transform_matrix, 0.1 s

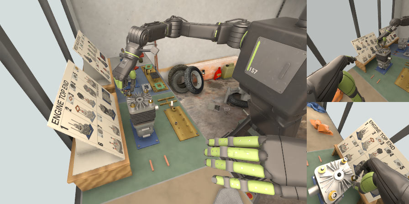R 577 -194 263, 0 1 -100, 87 50 0, 11, tips 15 28 125, 15 65 125, 6 43 72, -10 41 64, -22 39 58. L 410 231 358, 4 -51 -86, -88 38 -27, 96, tips 8 30 114, 22 -117 119, 4 -118 124, -14 -119 117, -38 -123 85. Base. Camera 610 320 623, -20 -73 -65, -95 30 -4
right matrix: -0.502 0.865 -0.002 0.577 0.865 0.502 0.005 -0.194 0.006 0.001 -1.000 0.263; gripper: 0.011; thumb: 0.015 0.028 0.125; index: 0.015 0.065 0.125; middle: 0.006 0.043 0.072; ring: -0.010 0.041 0.064; little: -0.022 0.039 0.058
left matrix: -0.465 -0.885 0.040 0.410 -0.772 0.383 -0.507 0.231 0.433 -0.266 -0.861 0.358; gripper: 0.096; thumb: 0.008 0.030 0.114; index: 0.022 -0.117 0.119; middle: 0.004 -0.118 0.124; ring: -0.014 -0.119 0.117; little: -0.038 -0.123 0.085
base: 0.000 0.000 0.000

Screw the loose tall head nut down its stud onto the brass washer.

right matrix: -0.502 0.865 -0.004 0.577 0.865 0.502 0.000 -0.194 0.002 -0.003 -1.000 0.264; gripper: 0.010; thumb: 0.016 0.028 0.124; index: 0.016 0.065 0.125; middle: 0.006 0.044 0.074; ring: -0.010 0.041 0.066; little: -0.021 0.039 0.059
left matrix: -0.465 -0.884 0.040 0.411 -0.772 0.383 -0.507 0.231 0.433 -0.267 -0.861 0.358; ring: -0.014 -0.120 0.117; little: -0.037 -0.124 0.085
